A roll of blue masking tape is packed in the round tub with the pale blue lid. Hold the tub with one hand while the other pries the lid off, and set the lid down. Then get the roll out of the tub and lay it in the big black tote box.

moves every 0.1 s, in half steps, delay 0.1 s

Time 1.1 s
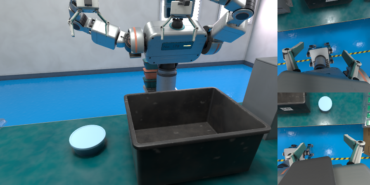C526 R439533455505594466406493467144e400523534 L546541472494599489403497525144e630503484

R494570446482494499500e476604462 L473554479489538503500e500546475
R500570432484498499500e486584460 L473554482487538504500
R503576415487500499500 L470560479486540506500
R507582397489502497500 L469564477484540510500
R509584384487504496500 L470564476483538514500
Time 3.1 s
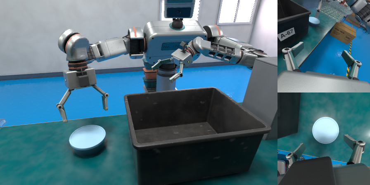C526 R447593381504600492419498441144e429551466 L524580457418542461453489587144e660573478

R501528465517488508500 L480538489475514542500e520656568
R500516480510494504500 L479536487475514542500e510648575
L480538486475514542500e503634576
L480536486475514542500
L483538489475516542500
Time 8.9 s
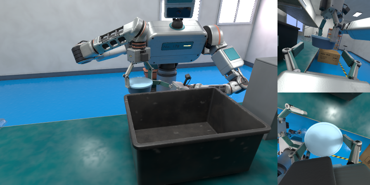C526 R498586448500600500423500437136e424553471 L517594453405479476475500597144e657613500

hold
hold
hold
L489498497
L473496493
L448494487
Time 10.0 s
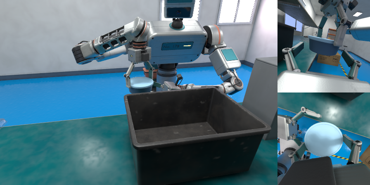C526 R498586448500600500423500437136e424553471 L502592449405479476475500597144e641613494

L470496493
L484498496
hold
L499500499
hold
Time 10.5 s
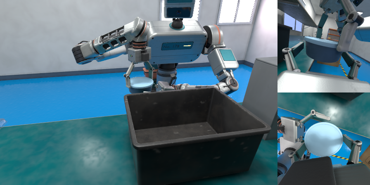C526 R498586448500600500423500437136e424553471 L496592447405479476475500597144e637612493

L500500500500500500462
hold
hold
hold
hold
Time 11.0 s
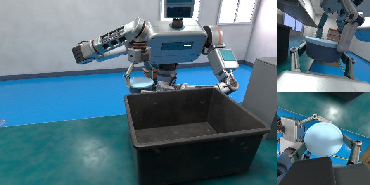C526 R498586448500600500423500437136e424553471 L496592447405479476475500597122e637612493

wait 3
R501494499
R501488499
R501478499
R500466500
R500456500
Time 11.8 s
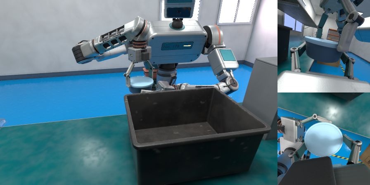C526 R498584448500600500423500437136e424552471 L496590447406478476475500597121e637612493

R501446499
R501440499
R500448500
R499460501
R500474500
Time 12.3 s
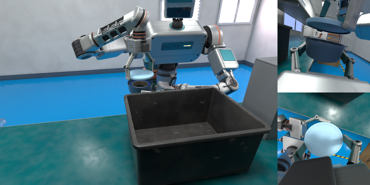C526 R498573448500600500423500437136e425544470 L496592447405479476475500597121e637612493

hold
hold
R500498500
hold
hold
hold
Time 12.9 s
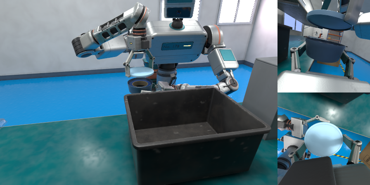C526 R498572448500600500423500437136e426543470 L496592447405479476475500597121e637612493

R486502492
R469506483
R438510463
R411516450
R390518438
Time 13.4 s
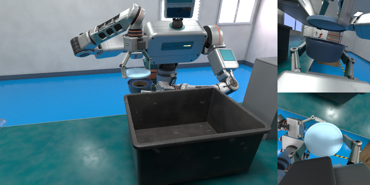C526 R490573443501600501423501437136e420543475 L496592447405479476475500597121e637612493

R378520432e448492564
R376524429e453490561
R374526428e462494552
R376532429
R376536426
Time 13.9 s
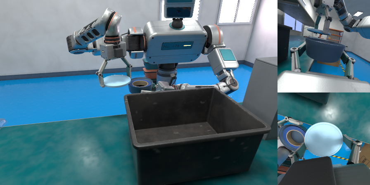C526 R465578428501600501423501437136e411543486 L496592447405479476475500597121e637612493

R377538428
R377540428
R377542431
R377542431
R377542431
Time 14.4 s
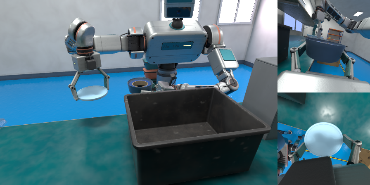C526 R439586414501600501423502437136e409545489 L496592447405479476475500597121e637612493

R378542429
R383546431
R393552435
R408568445
R428582456
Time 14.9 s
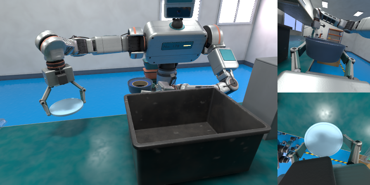C526 R416596400501600501423502437136e414547483 L496592447405479476475500597121e637612493

R452600469
R473608482
R489600489
R497582494
R500558497
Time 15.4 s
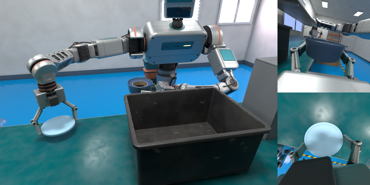C526 R409617396500600500423500437136e415555480 L496592447405479476475500597121e637612493

R503538500
R501520501
R500510500500500500510
R500504500
R500502500500500500500
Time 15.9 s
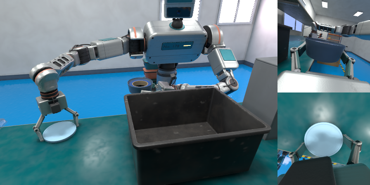C526 R409622396500600500423500437144e415557480 L496592447405479476475500597121e637612493

hold
hold
hold
hold
R501488501
R506470503
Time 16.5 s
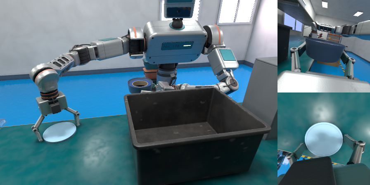C526 R409622396500600500423500437144e415557480 L496592447405479476475500597121e637612493

R516440510
R530414516
R547394527
R559384534500500500460
R568380540500500500460
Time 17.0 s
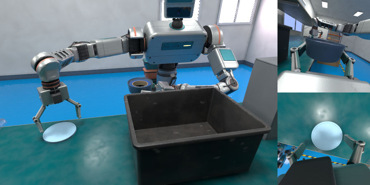C526 R415607399500600499423500437144e413551484 L496592447405479476475500597121e637612493

R569380541503500500460
R574382542503498500460
R575386544503498500460
R582398548501496499460e500448508
R589412552501492499460e499452513
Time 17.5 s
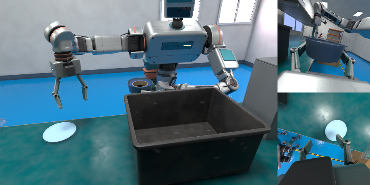C526 R429583408499600499423499436075e411542486 L496592447405479476475500597121e637612493

R598432558501488499467e499456513
R606450564501484499500e500466508
R615470567501480499500
R622482571501478499500
R626492572501476499500
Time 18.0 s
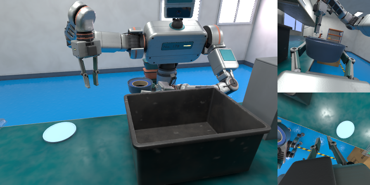C526 R450570420499600499430499429029e411536488 L496592448405479476475500597121e637612493

R627494574501474499500
R629496575501474499500
R629496575503474497500
R629496575503474497500
R626496572503474497500
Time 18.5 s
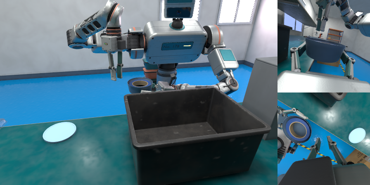C526 R476569435499600499443499418029e415535482 L496592447405479476475500597121e637612493

R613496565501476499500
R596498554501480499500
R566498538
R542500523501492499500
R521500513
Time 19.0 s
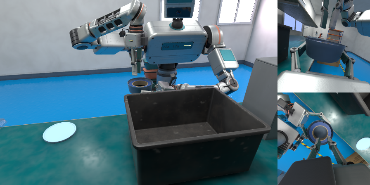C526 R496568447499600499456499410029e423534474 L496592447405479476475500597121e637612493

R510500504e504492499
Re497496503
R500500500501500499500
R500500500
hold
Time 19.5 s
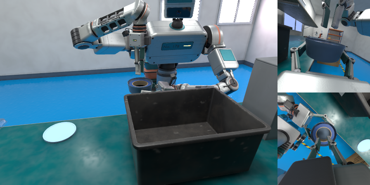C526 R498568448500600500457500410029e424534473 L496592447405479476475500597121e637612493

R500504500
R501514501
R500534503
R500556503
R501572504
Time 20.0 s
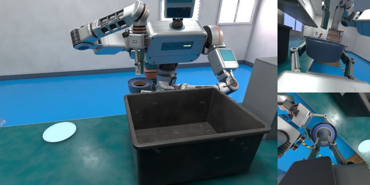C526 R498571448500600500457500410029e423536473 L496592447405479476475500597121e637612493

R500576503
R500566503
R499552501
R500534500
hold
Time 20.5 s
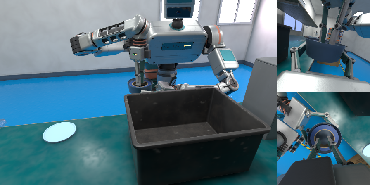C526 R498585449500600500457500410029e421544474 L496592447405479476475500597121e637612493

hold
R500502500
R500500500500500500536
hold
hold
hold
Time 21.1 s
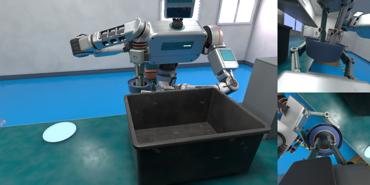C526 R498587449500600500457500410034e421544474 L496592447405479476475500597121e637612493

R501500501
hold
R501500501500500500497
hold
hold
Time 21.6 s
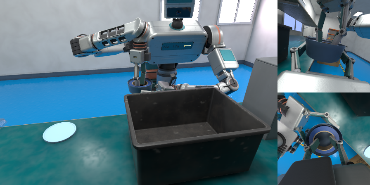C526 R498587448500600500457500410058e421544474 L496592448405479476475500597121e637612493

hold
hold
hold
hold
R499498501500500500503
hold
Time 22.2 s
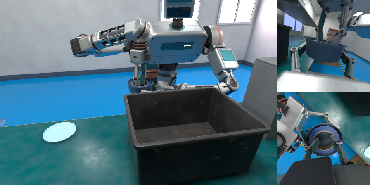C526 R498587448500600500457500410057e421544474 L496592448405479476475500597121e637612493

hold
R500496500
hold
hold
hold
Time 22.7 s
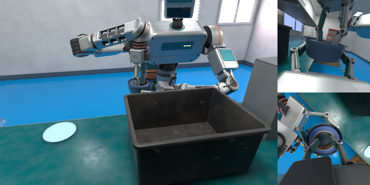C526 R498586448500600500457500410059e421544474 L496592447405479476475500597121e637612493

R501498501
R501496501
hold
R500496500
hold
R500498500
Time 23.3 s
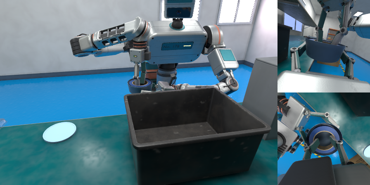C526 R498586449500600500457500410059e421544474 L496592447405479476475500597121e637612493

R500498500
hold
R500498500
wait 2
R500494500
R500484500
R500462500
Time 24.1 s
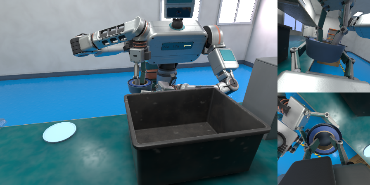C526 R498585449500600500457500410059e421543474 L496592447405479476475500597121e637612493

R500438500
R500422500
R500420500
R500442503
R501466501
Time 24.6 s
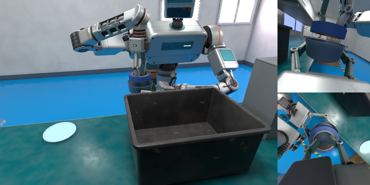C526 R498571449500600500457500410059e423536473 L496592447405479476475500597121e637612493

hold
hold
R500498500
hold
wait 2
R506494486
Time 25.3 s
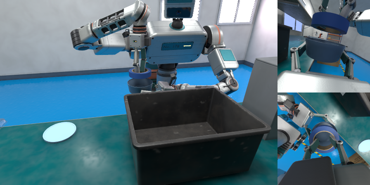C526 R498569449500600500457500410059e424535473 L496592447405479476475500597121e637612493

R511486469
R525476438
R538468411500498500500
R550466388500496500500
R554470376500494500500
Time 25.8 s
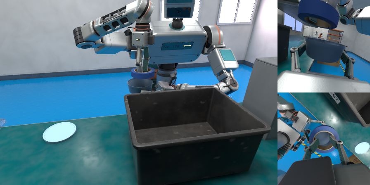C526 R504565436500600501457501410059e432530467 L496592447405479476475500597121e637612493

R557480370499490501500
R558490366497488500500
R559496364497486500500
R558500363497488500500
R557502364496488499500
